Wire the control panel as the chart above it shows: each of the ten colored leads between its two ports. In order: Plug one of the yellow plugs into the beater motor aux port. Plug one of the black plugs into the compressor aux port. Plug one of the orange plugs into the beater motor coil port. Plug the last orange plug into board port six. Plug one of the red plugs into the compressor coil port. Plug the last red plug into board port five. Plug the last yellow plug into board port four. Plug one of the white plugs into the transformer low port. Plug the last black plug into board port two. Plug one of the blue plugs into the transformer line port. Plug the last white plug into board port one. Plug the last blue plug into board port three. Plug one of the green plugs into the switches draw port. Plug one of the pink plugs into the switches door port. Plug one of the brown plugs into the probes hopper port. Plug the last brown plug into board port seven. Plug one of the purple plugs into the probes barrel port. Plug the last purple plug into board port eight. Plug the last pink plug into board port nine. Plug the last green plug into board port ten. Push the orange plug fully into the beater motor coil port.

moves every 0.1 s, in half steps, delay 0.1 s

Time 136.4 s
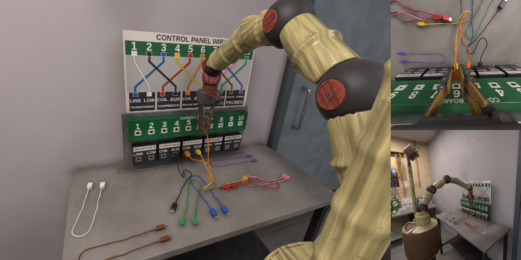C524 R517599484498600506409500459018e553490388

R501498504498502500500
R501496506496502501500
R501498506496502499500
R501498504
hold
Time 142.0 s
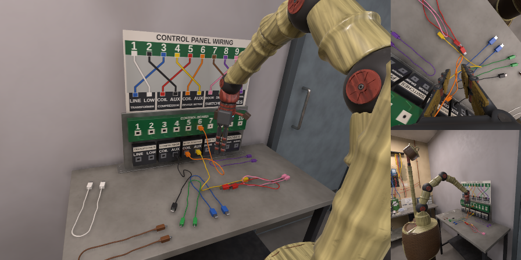C524 R537612459500600500468499405030e561481377

R547572445500438500500
R535572459500448500500
R522564476500464500500
R510550490500480500500
R506536497500490500500
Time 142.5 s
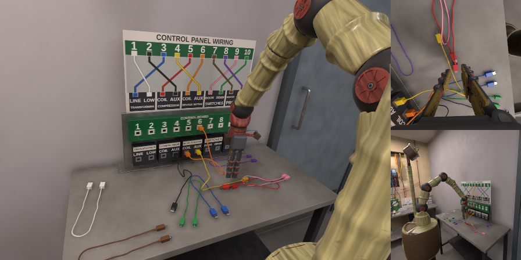C524 R547632447499600499517500401030e564485379

R502518500
R502506500
hold
hold
R500500500
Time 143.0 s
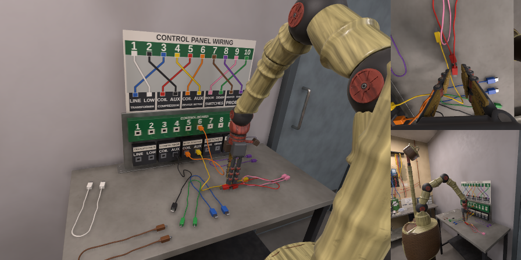C524 R547636447499600499520500402030e564487381

R498504500
R498512500
R498518500502500498500
R498526502
R500528502502502498500
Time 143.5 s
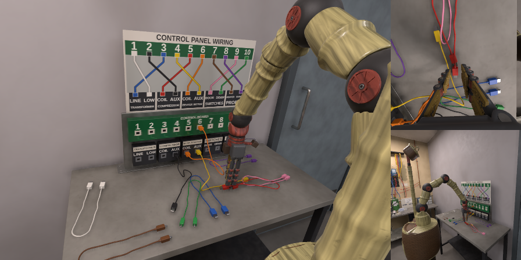C524 R546640448500600500520500402030e562490383

R504526499
R504520499
R504512499
R504506499
hold
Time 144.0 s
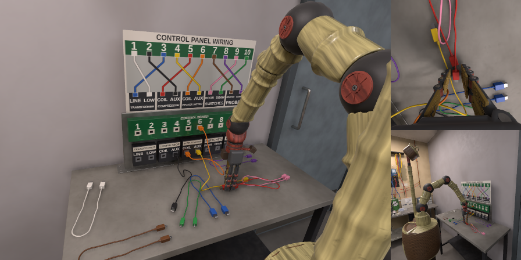C524 R547646448501600500519500402030e562493386

hold
R502496498500500500470
hold
hold
hold
hold
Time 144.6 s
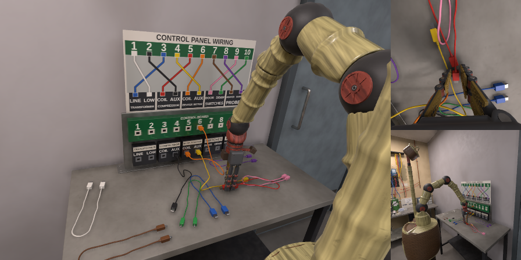C524 R547646448501600500519500402022e562493386

hold
hold
hold
hold
hold
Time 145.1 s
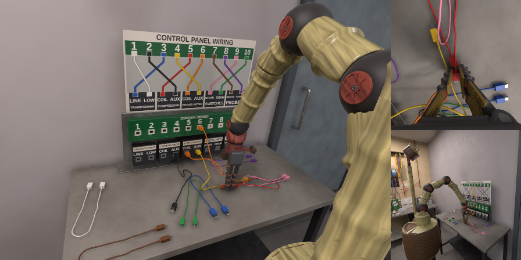C524 R547646448501600500519500402018e562493386

R502482500
R502464502
R504432511500504502500
R508406519499510504500
R512380532499516504500
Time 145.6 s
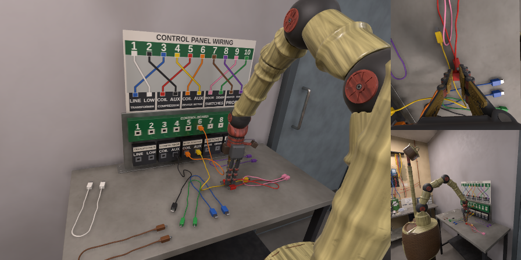C524 R547634450500600500516500401017e564487381

R513370540499518504500
R512364545499518504500
R515362546499518506500
R518362543499518506500
R522360543499520506500
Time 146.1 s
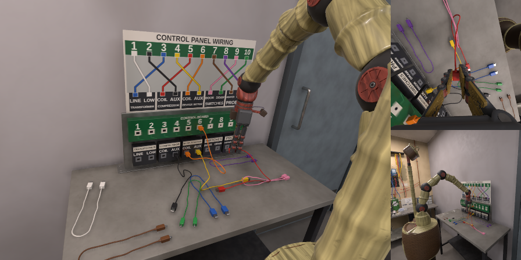C524 R550600462495600501500501400017e570476372

R529360537499520506500
R534362532499520506500
R541364525499518504500
R546364520501518504500
R552366517501518504500
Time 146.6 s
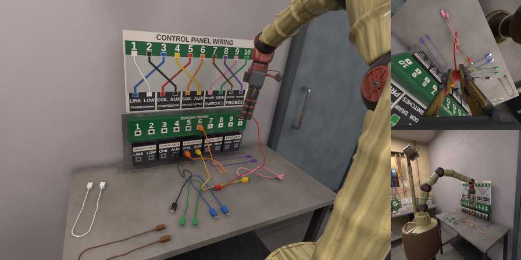C524 R559565470490600502483500401018e575469367

R557366512501520506500
R561368509501520506500
R562368507501518506500
R560368507501518504500
R560370507501518504500
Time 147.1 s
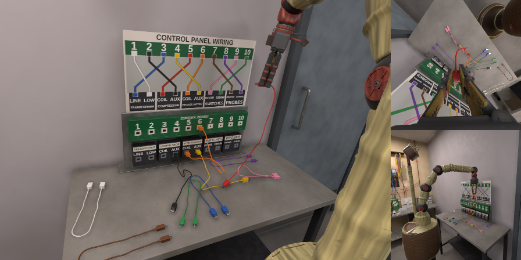C524 R574531473486599505467500406017e582466364

R560370507501520504500
R560374507501518504500
R550390507501514504500
R540414505501510504500
R527442501
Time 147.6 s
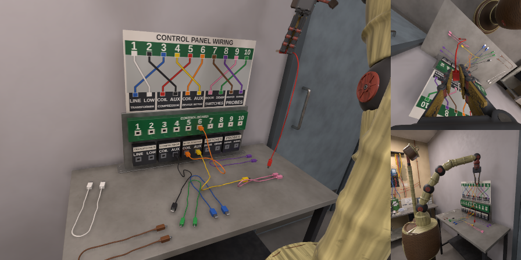C524 R588502475483598508454499411018e588469371

R514462499502502500500
R504482497
hold
hold
hold
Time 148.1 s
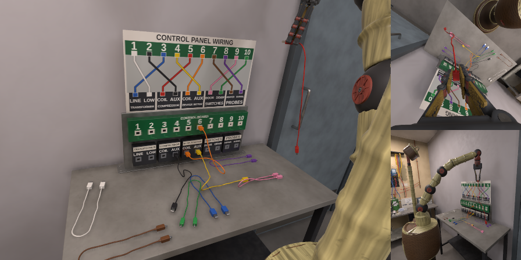C524 R590497476483598509453500412018e589471373

hold
hold
R497496494
R495498493
hold
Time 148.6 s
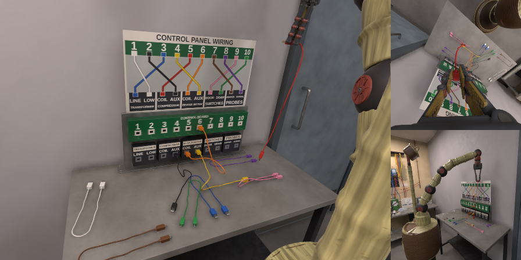C524 R590498476483598509453500412017e589471373

hold
hold
hold
hold
hold
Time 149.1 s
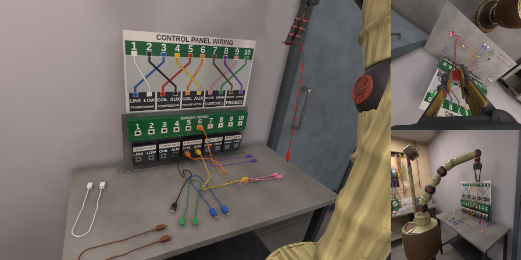C524 R590498476483598509453500412017e589470373

hold
hold
hold
hold
hold
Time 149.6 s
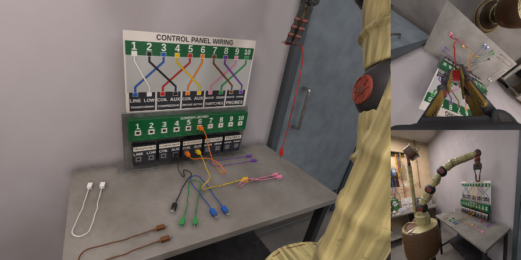C524 R590498476483598509453500412017e589470373

hold
hold
hold
hold
hold
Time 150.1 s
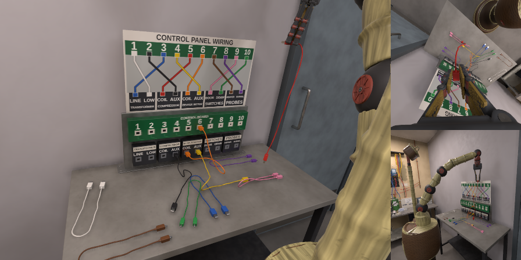C524 R590498476483598509453500412017e589470373

hold
hold
hold
hold
hold
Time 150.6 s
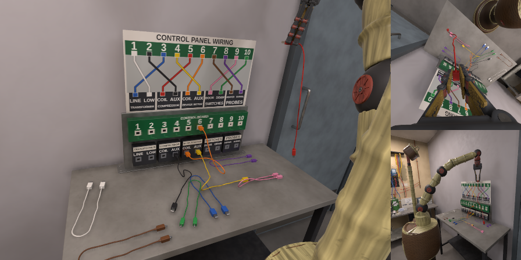C524 R590498476483598509453500412017e589470373

hold
hold
hold
hold
hold
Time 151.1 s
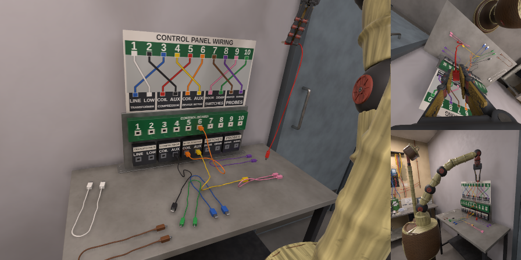C524 R590498476483598509453500412017e589470373

hold
hold
hold
hold
hold
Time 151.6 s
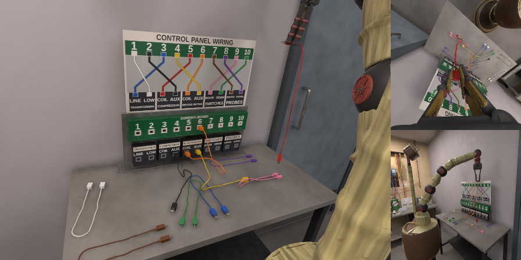C524 R590498476483598509453500412017e589470373

hold
hold
hold
hold
hold
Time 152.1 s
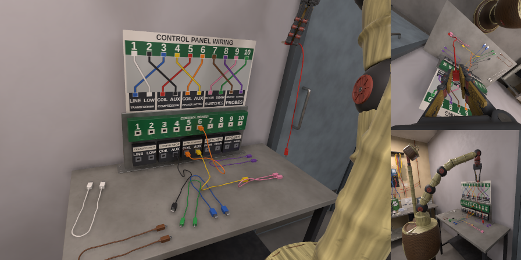C524 R590498476483598509453500412017e589470373

hold
hold
hold
hold
hold
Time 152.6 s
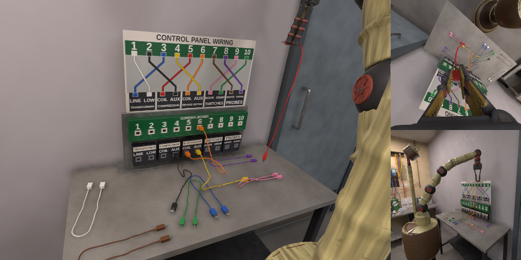C524 R590498476483598509453500412017e589470373

hold
hold
hold
hold
hold
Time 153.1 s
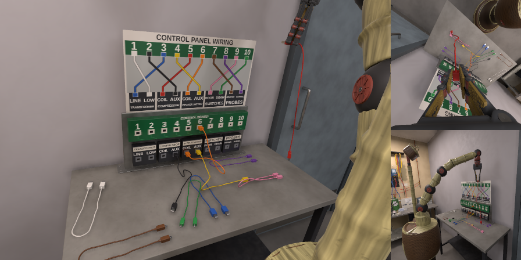C524 R590498476483598509453500412017e589470373

hold
hold
hold
hold
hold
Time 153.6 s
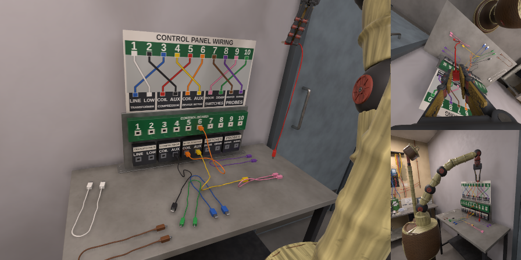C524 R590498476483598509453500412017e589470373

hold
hold
hold
hold
hold
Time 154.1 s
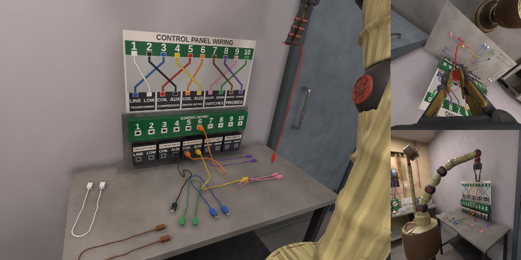C524 R590498476483598509453500412017e589470373

hold
hold
hold
hold
hold
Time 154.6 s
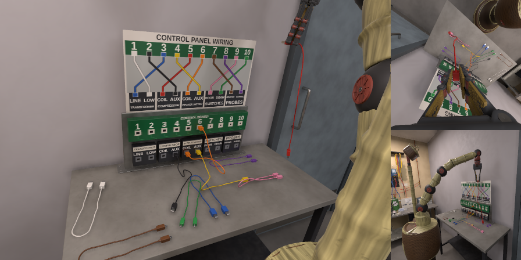C524 R590498476483598509453500412017e589470373

hold
hold
hold
hold
hold
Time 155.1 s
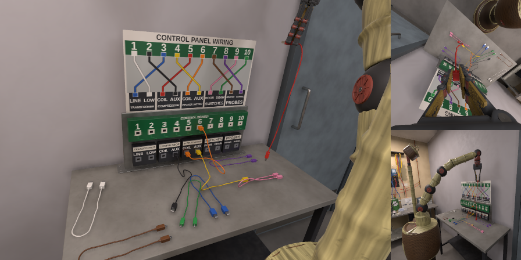C524 R590498476483598509453500412017e589470373

hold
hold
hold
hold
hold
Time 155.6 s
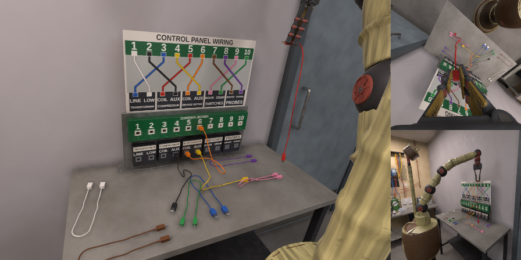C524 R590498476483598509453500412017e589470373

hold
hold
hold
hold
hold
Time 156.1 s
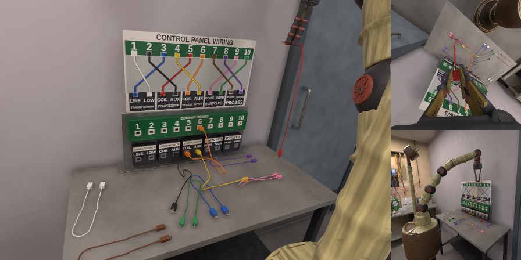C524 R590498476483598509453500412017e589470373

hold
hold
hold
hold
hold
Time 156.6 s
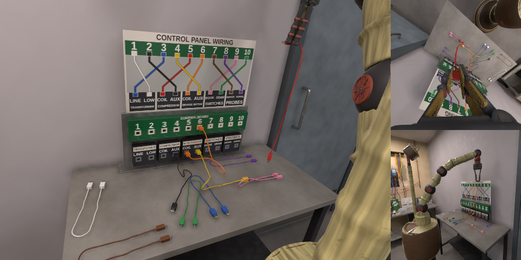C524 R590498476483598509453500412017e589470373

hold
hold
hold
hold
hold
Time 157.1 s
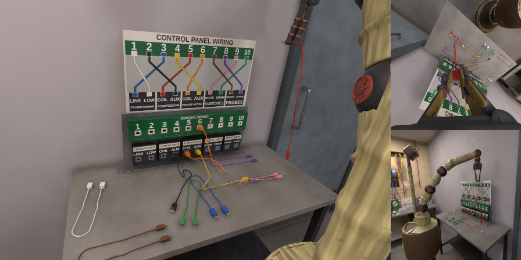C524 R590498476483598509453500412017e589470373

hold
hold
hold
hold
hold
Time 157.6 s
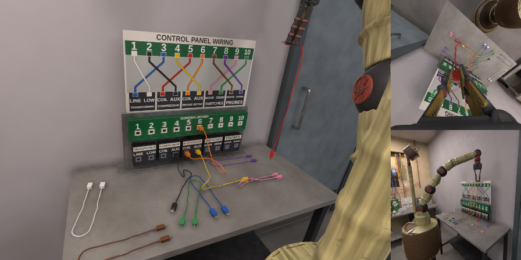C524 R590498476483598509453500412017e589470373

hold
hold
hold
hold
hold
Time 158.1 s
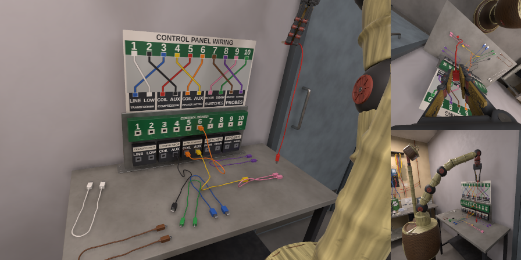C524 R590498476483598509453500412017e589470373

hold
hold
hold
hold
hold
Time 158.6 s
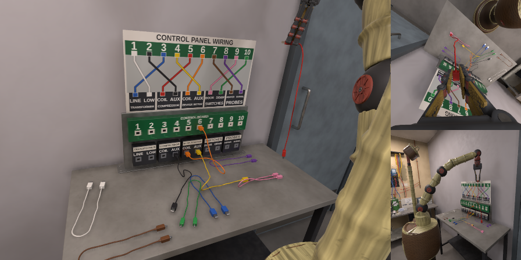C524 R590498476483598509453500412017e589470373

hold
hold
hold
hold
hold
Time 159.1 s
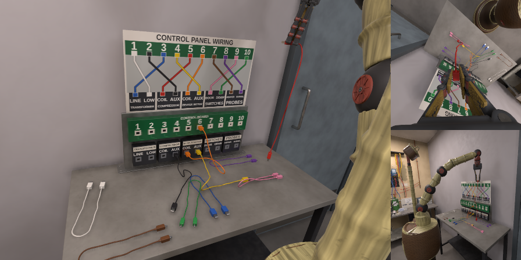C524 R590498476483598509453500412017e589470373

hold
hold
hold
hold
hold
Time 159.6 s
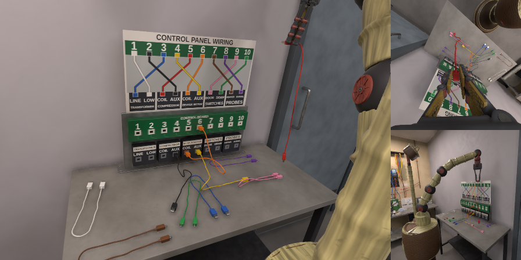C524 R590498476483598509453500412017e589470373

hold
hold
hold
hold
hold
